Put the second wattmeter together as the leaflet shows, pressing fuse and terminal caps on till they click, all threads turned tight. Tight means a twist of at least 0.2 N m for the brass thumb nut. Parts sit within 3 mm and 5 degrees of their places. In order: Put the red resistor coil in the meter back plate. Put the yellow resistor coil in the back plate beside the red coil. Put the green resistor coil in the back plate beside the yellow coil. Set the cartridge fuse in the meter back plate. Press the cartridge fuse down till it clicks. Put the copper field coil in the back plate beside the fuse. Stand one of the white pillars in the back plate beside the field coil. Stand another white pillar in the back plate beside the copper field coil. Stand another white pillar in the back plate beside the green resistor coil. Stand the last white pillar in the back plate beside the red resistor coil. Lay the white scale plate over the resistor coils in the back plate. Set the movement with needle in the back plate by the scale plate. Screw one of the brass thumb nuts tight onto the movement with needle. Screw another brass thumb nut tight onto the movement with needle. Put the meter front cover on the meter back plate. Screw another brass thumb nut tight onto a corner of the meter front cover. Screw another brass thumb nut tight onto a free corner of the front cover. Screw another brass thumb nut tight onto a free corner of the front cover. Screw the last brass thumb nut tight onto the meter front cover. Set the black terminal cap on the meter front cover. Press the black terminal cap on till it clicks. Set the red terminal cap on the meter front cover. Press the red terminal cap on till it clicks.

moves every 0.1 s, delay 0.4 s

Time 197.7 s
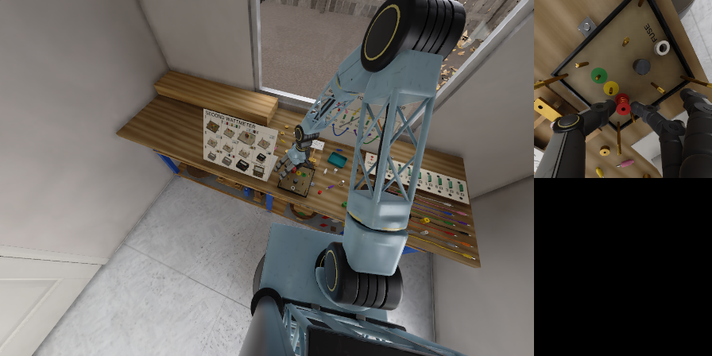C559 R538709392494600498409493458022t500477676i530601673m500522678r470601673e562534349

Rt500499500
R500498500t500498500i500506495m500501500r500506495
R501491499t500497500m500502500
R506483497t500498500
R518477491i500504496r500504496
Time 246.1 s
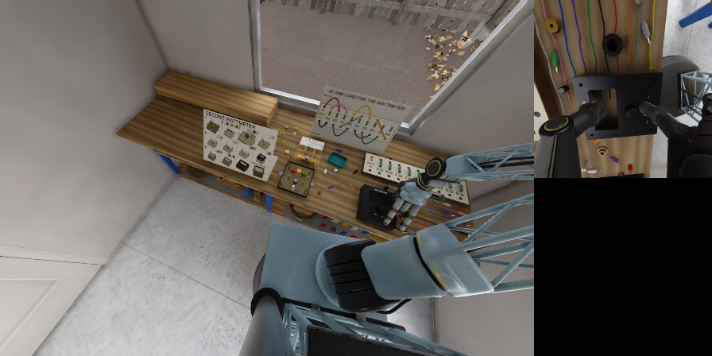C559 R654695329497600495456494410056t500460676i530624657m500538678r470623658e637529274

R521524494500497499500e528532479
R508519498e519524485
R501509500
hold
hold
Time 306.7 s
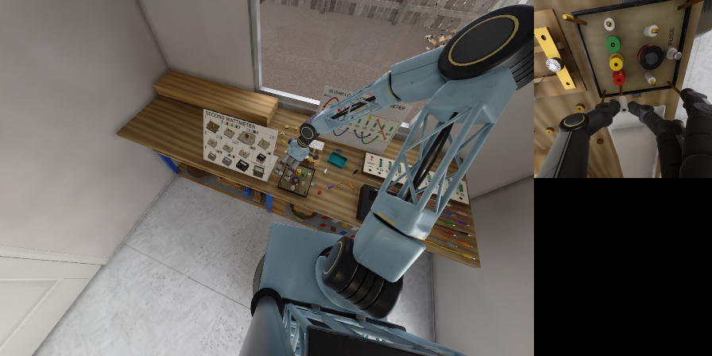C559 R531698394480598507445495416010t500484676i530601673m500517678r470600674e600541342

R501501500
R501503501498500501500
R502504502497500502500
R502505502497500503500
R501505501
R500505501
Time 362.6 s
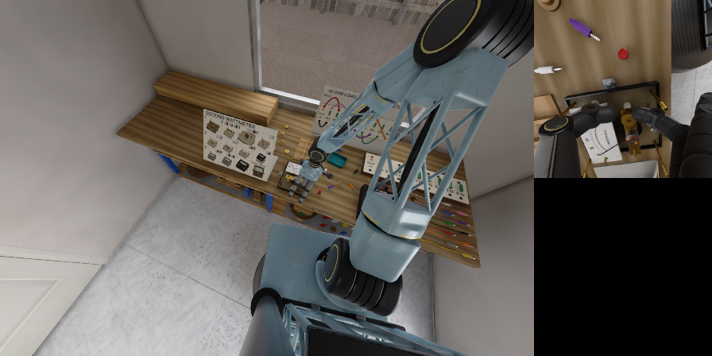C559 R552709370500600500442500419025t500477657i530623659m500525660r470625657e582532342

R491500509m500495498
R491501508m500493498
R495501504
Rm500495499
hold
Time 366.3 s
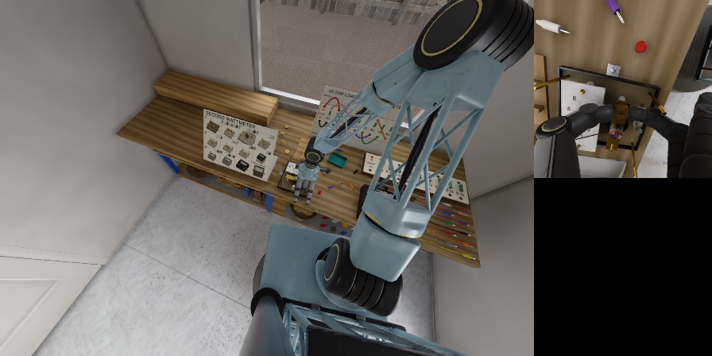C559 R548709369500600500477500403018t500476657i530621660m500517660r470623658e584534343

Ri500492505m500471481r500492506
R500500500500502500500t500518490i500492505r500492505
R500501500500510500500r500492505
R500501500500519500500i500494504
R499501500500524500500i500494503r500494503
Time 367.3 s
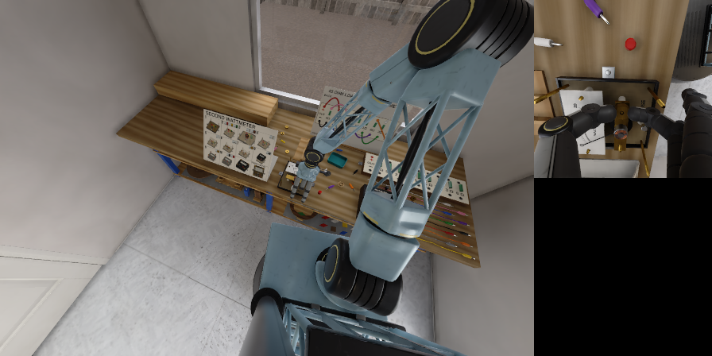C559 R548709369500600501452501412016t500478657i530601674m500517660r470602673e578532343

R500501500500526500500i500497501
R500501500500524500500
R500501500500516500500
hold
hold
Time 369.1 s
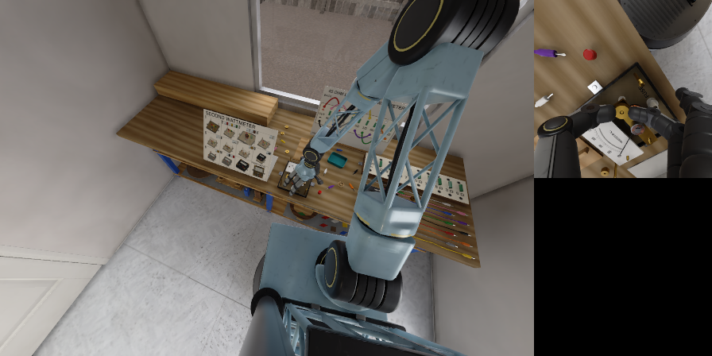C559 R548709369501600501410501456019t500477658i530595676m500519661r470595676e569529342

R500490500t500495500i500517491m500508499r500517491
R500487500t500498500i500517490m500505500r500517490
R501491500i500515490m500501500r500515490
Ri500513491r500513490
R500500500i500510493r500510492
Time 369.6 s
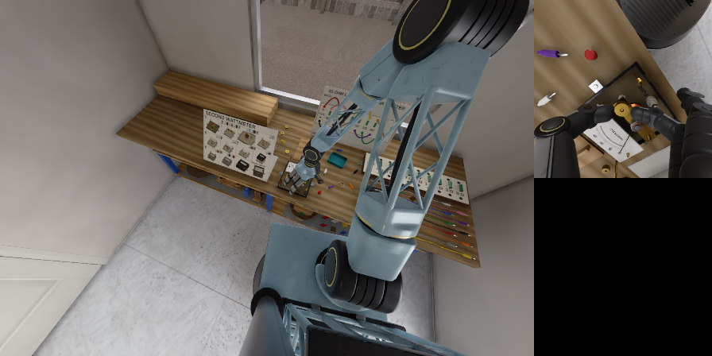C559 R548706369501600501410501456030t500472658i530604672m500525660r470604671e571528340

Ri500507495r500506495
Rr500503497
hold
R500496501t500498500i500502498m500502500r500501499
R500488503
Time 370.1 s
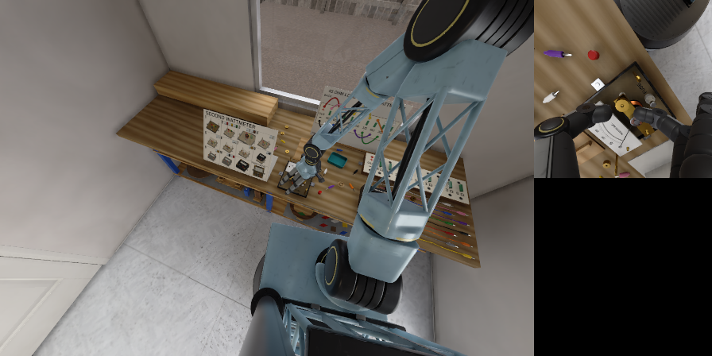C559 R548704369501600500410501457032t500471658i530623658m500526660r470623658e573526338

R502481512
R506477526500499500500i500503497
R509481540500498501500
R510489549499498501500
R510497554
R510502556500498500500
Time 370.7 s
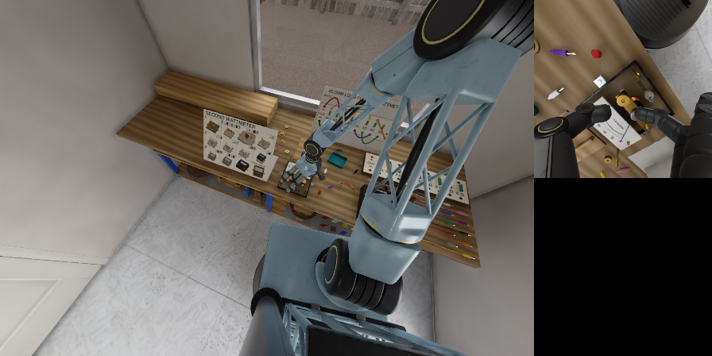C559 R549698373501600501410501456035t500470658i530623659m500528660r470625657e579524334

R509504556501498500500
R508504556501498500500
R505504556500498500500
R501504556500498500500
R496505556501498500500
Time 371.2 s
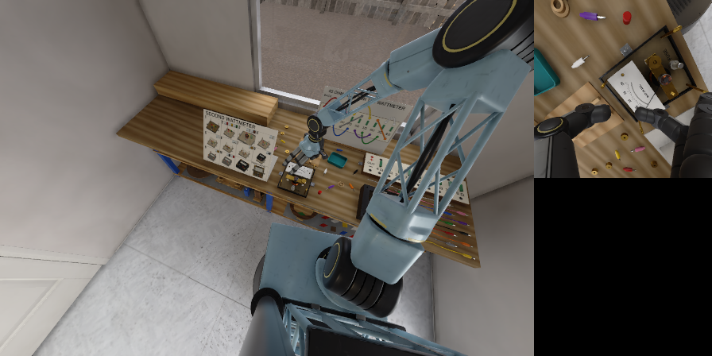C559 R554694399500600499412500453035t500470657i530622659m500528660r470624657e590535341

R492505556501498500500
R489504555501498500500
R485504554501498500500
R481504552501497500500
R477504551
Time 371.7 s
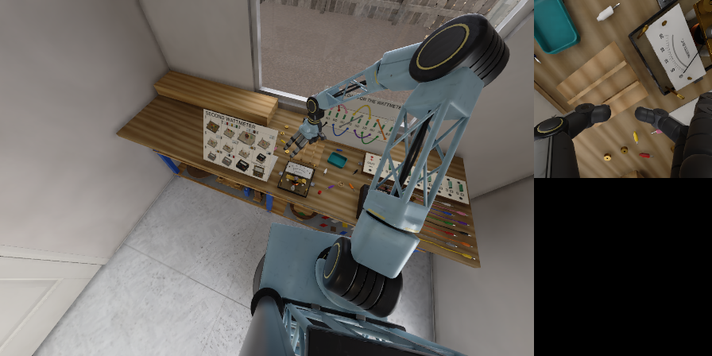C559 R555697428499600499413499450035t500470657i530622659m500528660r470624657e592551354

R475505551501498500500
R473506550501498500500
R474510549501498500500
R475517547502498500500
R478525540502498500500
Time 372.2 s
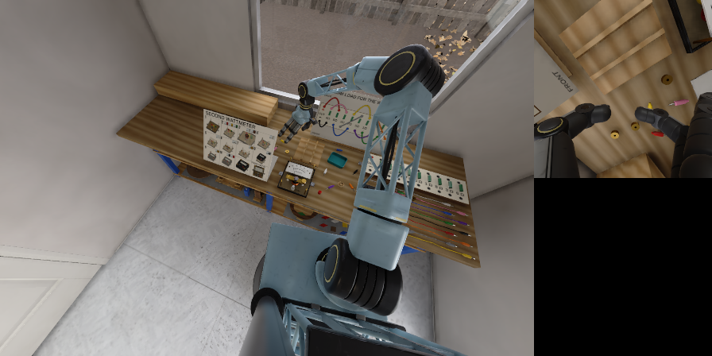C559 R546699456499600498415498447035t500470657i530622659m500528660r470624657e583570368

R484533528
R491531516
R496524507
R499513503e499512503
hold
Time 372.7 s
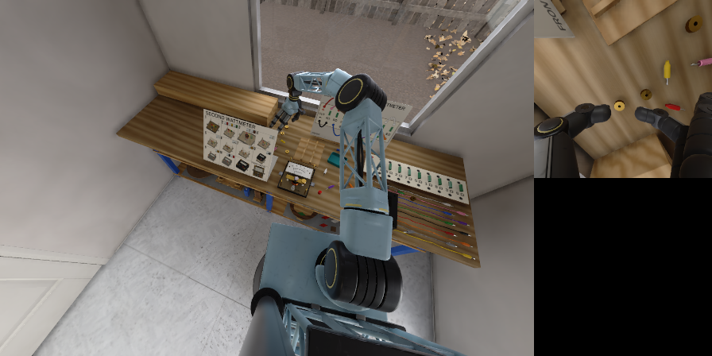C559 R534707479498600498418497444035t500470657i530622659m500528660r470624657e567596379

R500501500
hold
R500500500500500500500
hold
hold
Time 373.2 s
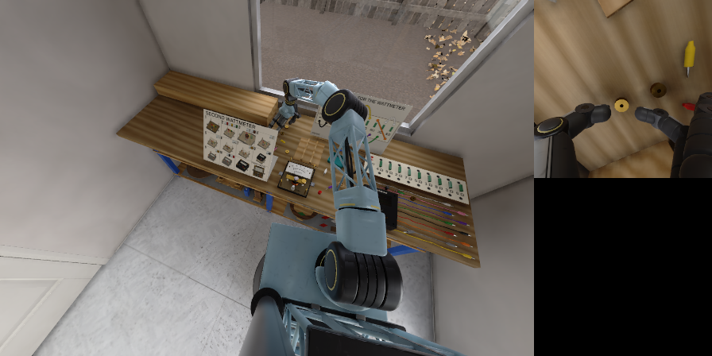C559 R533716482498600499418498444035t500470657i530622659m500528660r470624657e565603381

hold
hold
R500501499
R501502499
R501503499
R501503500500499500500
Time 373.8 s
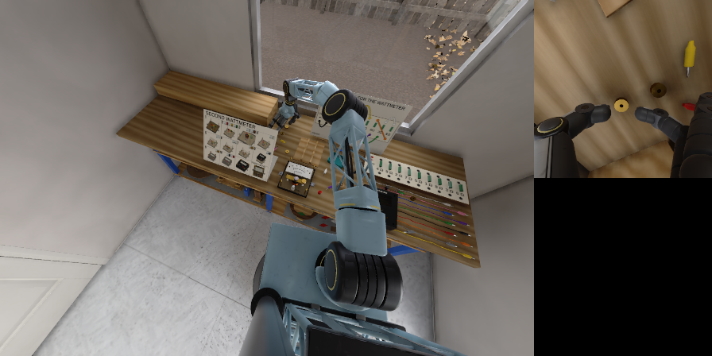C559 R533716482498600499418498443035t500470657i530622659m500528660r470624657e565603381

R501504500
R501504500
R500504500
R500504500
R500505500
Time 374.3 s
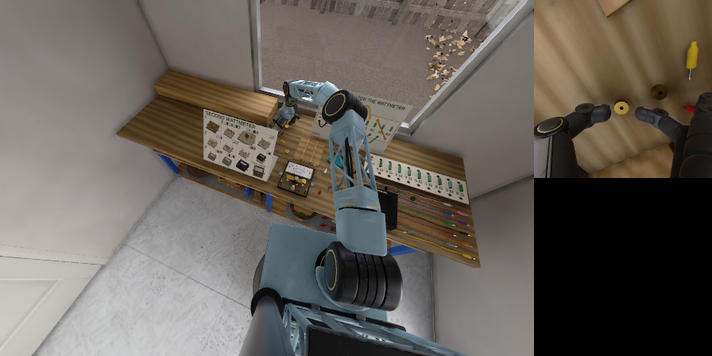C559 R533718482499600499418498443035t500470657i530622659m500528660r470624657e565604381

R500505499
R500505499
R500505500
R500505500
R500500500t500502501i500502498m500498500
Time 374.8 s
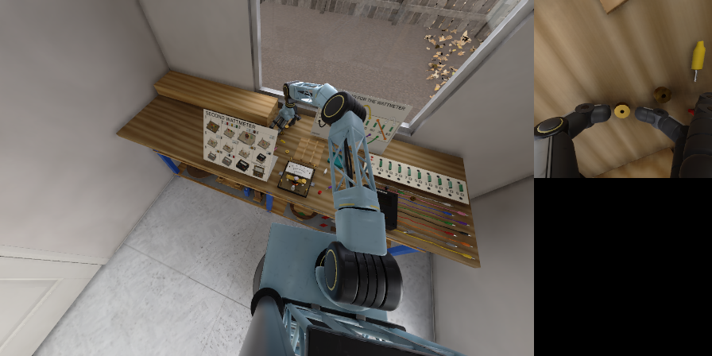C559 R533720482498600499418498443035t500470657i530622659m500528660r470624657e565606381

Rt500505501m500495500
Rm500492501
Rm500495500
Rt500503500m500495500
Rm500496500
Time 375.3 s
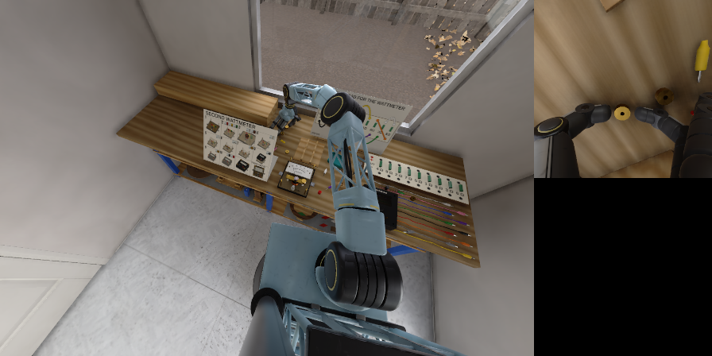C559 R533721482499600499418498443032t500471658i530622660m500527660r470624657e565606381

Rt500503500m500499500
Rt500499499m500498498r500499501
Rt500501499i500500499m500495497r500496504
Rt500502498i500495504m500492496r500493506
Ri500493506r500492506
Rt500505499i500493505m500493498r500492506
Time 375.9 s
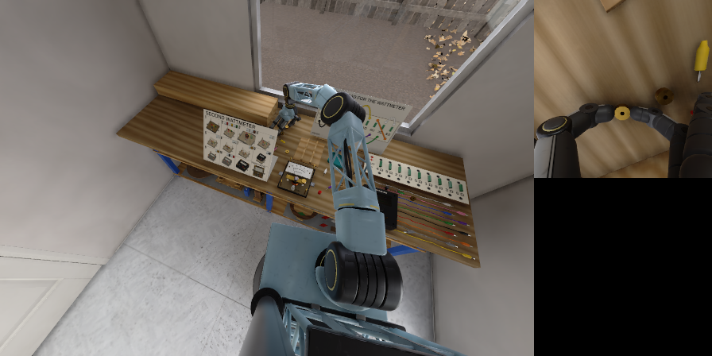C559 R533721482499600499418498443022t500475658i530621660m500521660r470624657e565606381

R500500500i500493505r500492506
R500499500i500493505r500492505
R501491500t500505498i500492505m500492497r500492505
R501480499i500492505r500492505
R503465492501497499500i500494504r500492505
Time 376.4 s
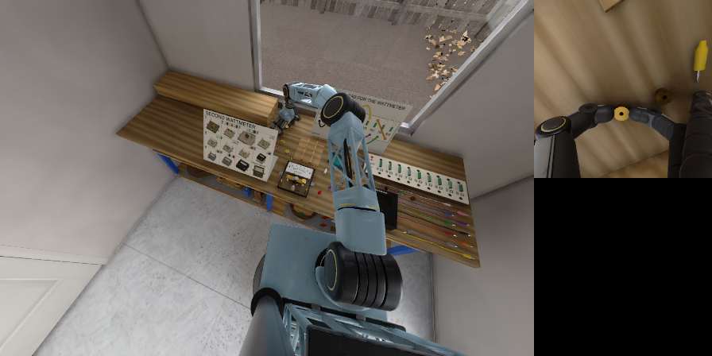C559 R533721482498600498418498443020t500475657i530615665m500519660r470615665e565606381

R506455484501494500500i500493504r500492505
R511457471500490500500r500492504
R514466461499486500500i500497501r500491504
R516477453499483500500i500497501
R518484450500482500500i500497501
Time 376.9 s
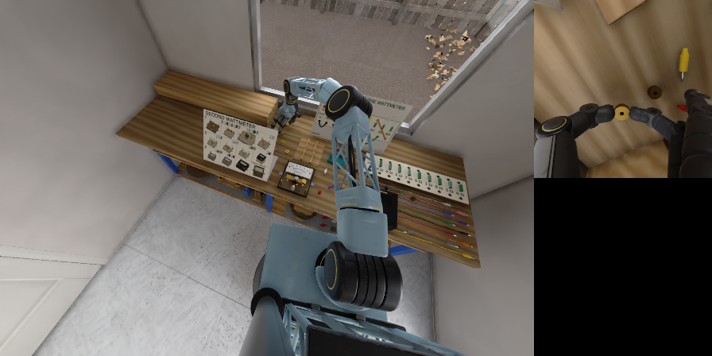C559 R534708479499600500420499439020t500476658i530605672m500519660r470603672e569593379

R518488447500481500500i500495502e535461474
R516490446499481500500
R513491446499481500500i500496502
R509491446499481500500
R504491446499481500500
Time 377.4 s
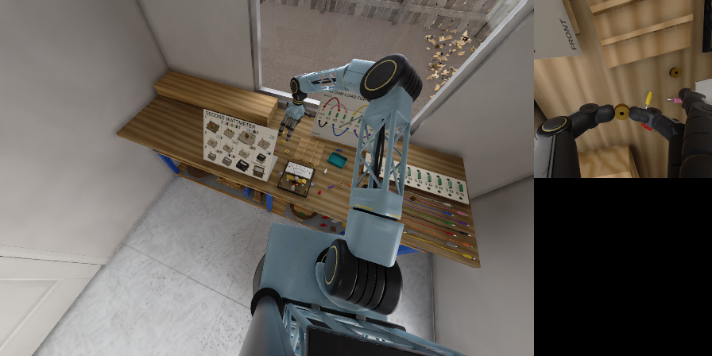C559 R542696455500600500441500419020t500476658i530598675m500519660r470595676e585567366

R500491446499481500500
R496492447499480500500
R491491447499480500500
R487491447499481500500e507479479
R483491448499481501500e504480481
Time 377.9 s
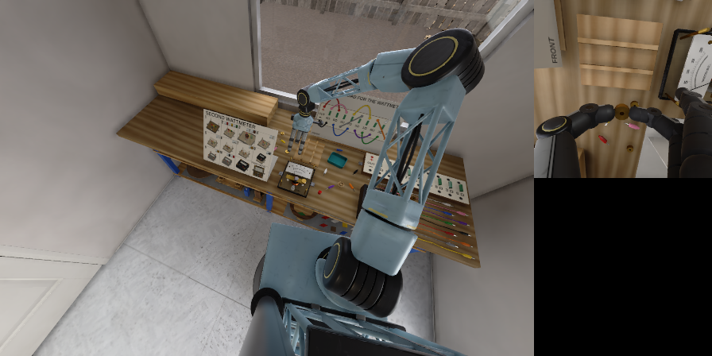C559 R546692427500600501472501404020t500476658i530594677m500519660r470595676e595550352

R481493448499481501500e500481483
R479495449499481500500e496482485
R478502450499482500500e493488491
R480511453500483500500e490494498
R484526463500487501500e489505510
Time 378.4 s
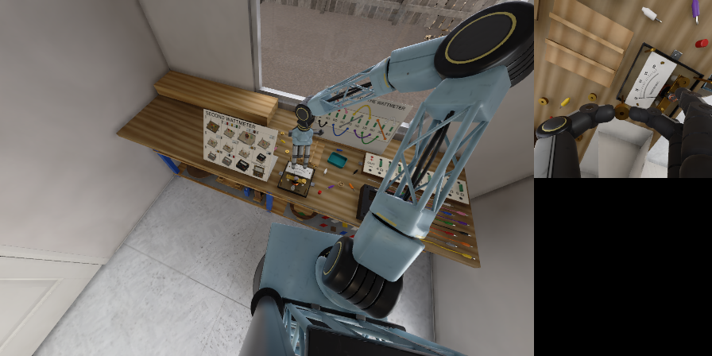C559 R538688400500600501507501400020t500476658i530594677m500519660r470595676e597538341

R489536475499491500500
R495535487499495500500
R498527495
R500514499
hold
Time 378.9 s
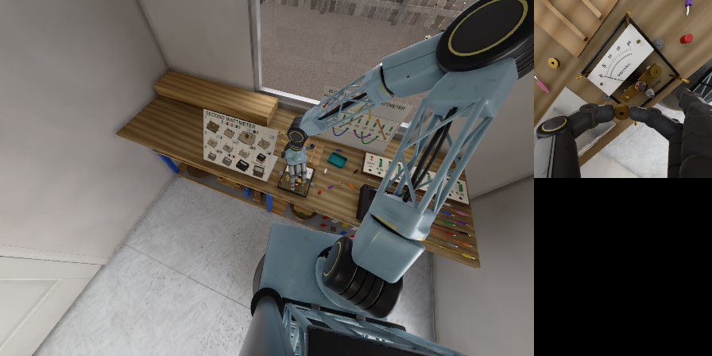C559 R529697379500600501532501405020t500476658i530594677m500519660r470595676e591537343

R500500500
hold
hold
hold
R500500500
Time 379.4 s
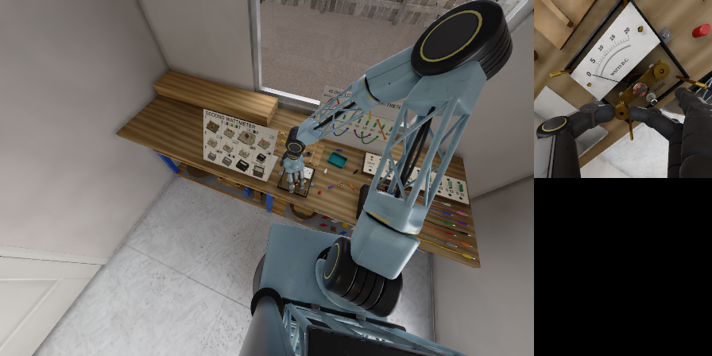C559 R529704378500600500534501406020t500476658i530594677m500519660r470595676e588541348

R500502500
R500504500
R501505500
R501505500
R501505500
R500505500
R500505500
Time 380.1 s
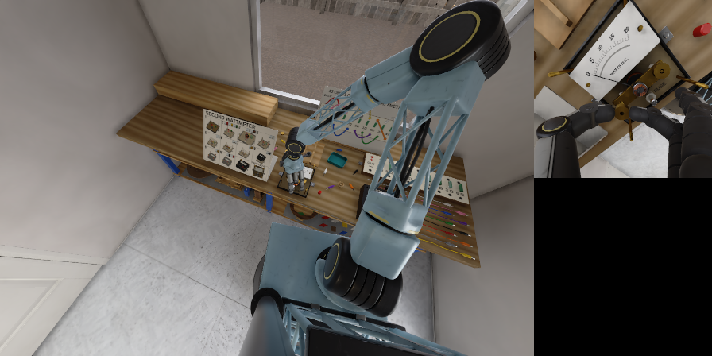C559 R529705378500600501534501406020t500476658i530594677m500519660r470595676e588542348

R500504500
R500504500
R500505500
R500505500
R500504500
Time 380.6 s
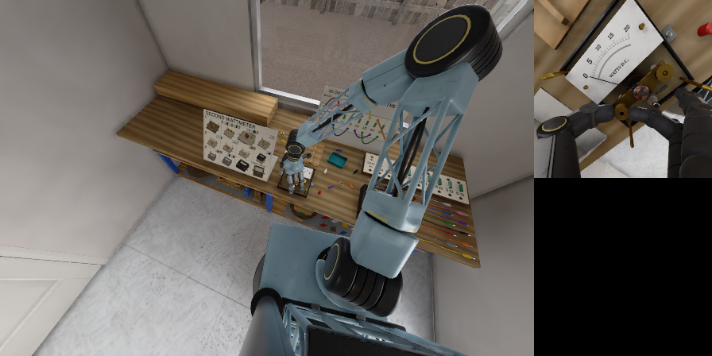C559 R529708378500600500534500406020t500476658i530594677m500519660r470595676e587543350

R500499500
hold
hold
hold
hold
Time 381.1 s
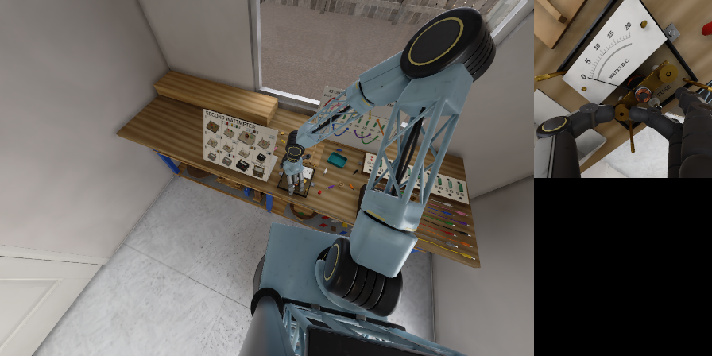C559 R529710378500600501534501406020t500476657i530594677m500519660r470595676e587544351

hold
R500500499500515500500t500505498m500491496
R500500499500530500500
R500500499499537500500m500490496
R500500500499537500500t500504498m500493497
R500500500500537500500t500502499m500498499
R500500500500532500500t500499500m500501500
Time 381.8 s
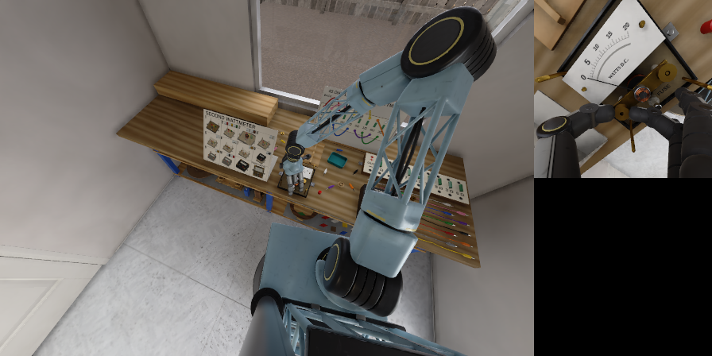C559 R528709378500600501521501402020t500476657i530594677m500519660r470595676e584542351

R500500500500509500500
R501500500500484500500t500499500m500501500
R501500499500471500500t500498500m500501500
R501500500500470500500t500497500i500502499m500503500r500502499e518509502
R500499505500481500500t500497500
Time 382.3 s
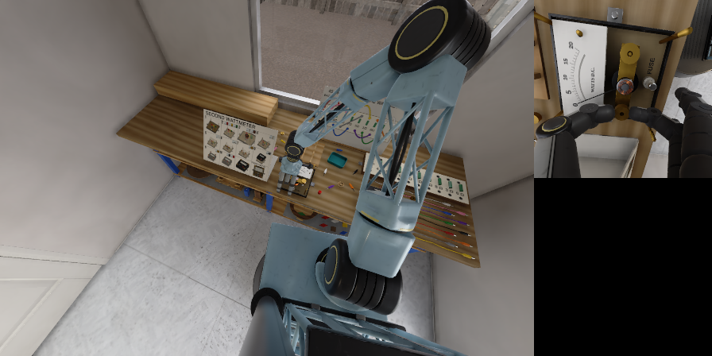C559 R529709378500600500461500408021t500475657i530594677m500519660r470595676e577539350

R499498510500492500500
R495498509t500500501i500509495m500502500r500509496
R492500506t500501500m500499499
R490500503t500502500
R490500499i500503499m500495498
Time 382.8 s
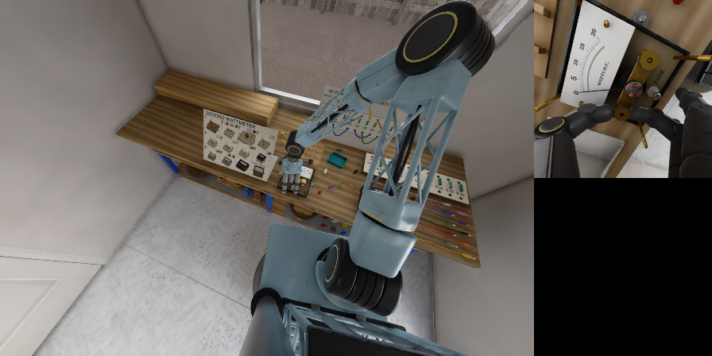C559 R529709379500600500500500400028t500472657i530595676m500524661r470596675e583542351

R494500488m500494497
R498500479
R504499483i500507495m500499500r500508495
R508499492i500513491m500501501r500514491
R512501499
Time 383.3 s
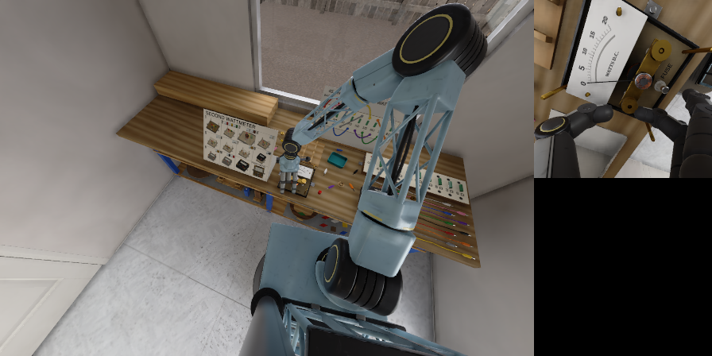C559 R525709379500600500500500400028t500473657i530605671m500524660r470604672e580542352

R514501500t500503499
R515501498t500505499i500503498
R514501496t500507498
R513501496500501500500t500508498
R511502499t500509497
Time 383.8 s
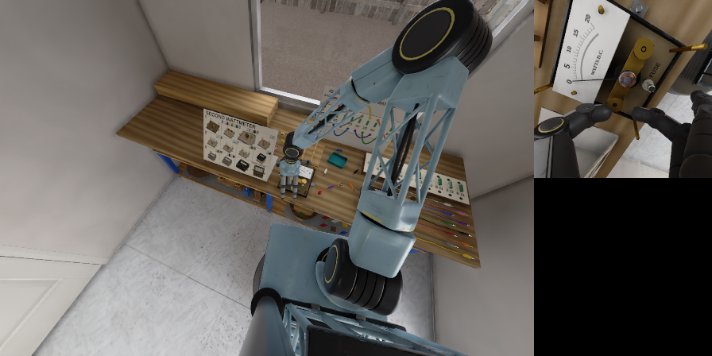C559 R527708375500600500501500400031t500469659i530616664m500523660r470617664e581540350

R507501509t500509497
R502500519t500507498
R496500517t500502499i500501499r500501499
R492500508t500498501i500504497r500504497e500506505
R490500501t500496501i500505496r500505496
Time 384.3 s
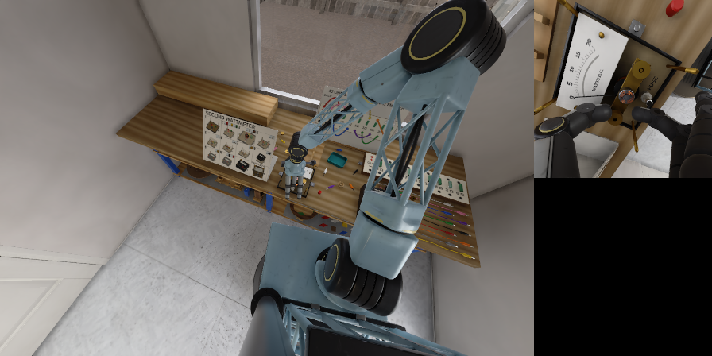C559 R533709376500600500500500400027t500473658i530618662m500523660r470618663e584540349

R489500499
R488500501
R488500502i500502498m500496499
R489500502
R490500499m500494498
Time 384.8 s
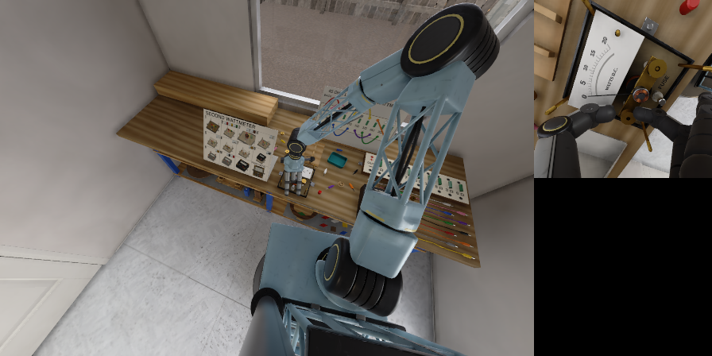C559 R530709380500600500500500400028t500475657i530623659m500527661r470622659e584543351

R493500489i500501499m500494498
R499500479m500495498
R505500482i500504497m500499500r500501499
R508499492m500502501
R512500499i500503497
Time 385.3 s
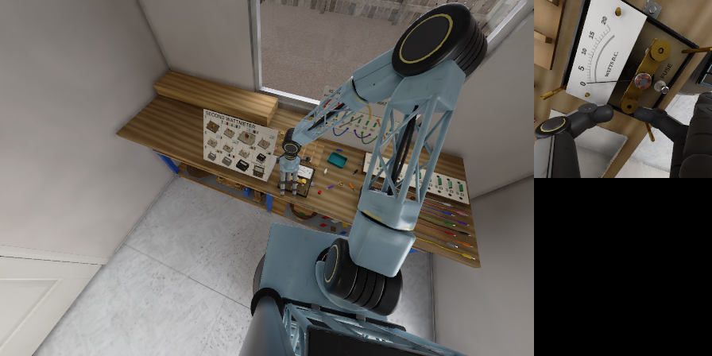C559 R525709380500600500500500400028t500474657i530621660m500524660r470623659e580542352

R514501500t500504499r500502498
R515501498
R514501496t500507499
R513501495t500508498r500503497
R511502498t500509498
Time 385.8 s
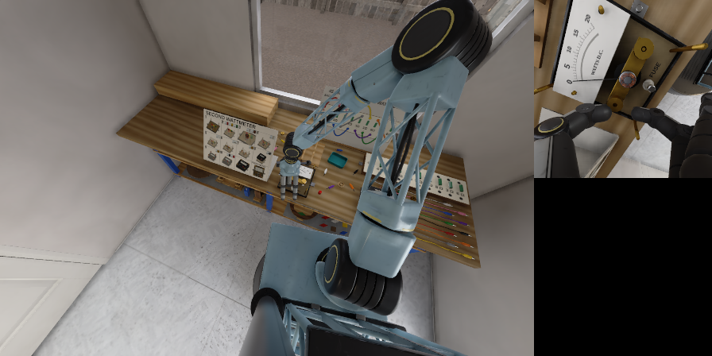C559 R527708375500600501501501400031t500469659i530624658m500523660r470622659e581540350

R507501510t500509497
R501500520t500507498
R496500517t500502499r500504496
R492500507t500498501
R490500500t500496501
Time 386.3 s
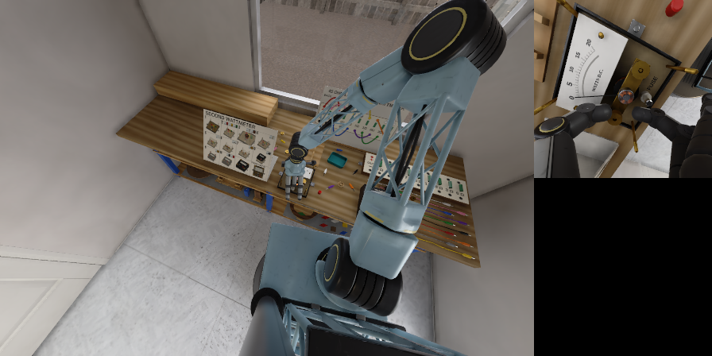C559 R533709375500600500500500400027t500474658i530624657m500524660r470622660e584540349

R489500499r500503497
R488500501
R487500502m500496499
R488500502m500495498r500503497
R490500501m500494497
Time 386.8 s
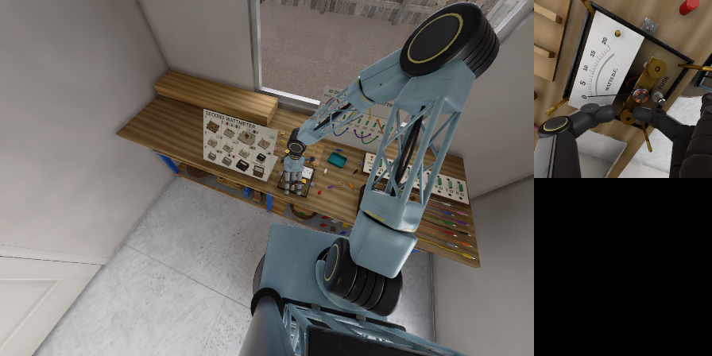C559 R530709380500600500500500400029t500475658i530624657m500527661r470622660e583542351

R494500501m500494497
R497500500m500495498r500503497
R500500500m500496499
hold
Rm500498500r500503497
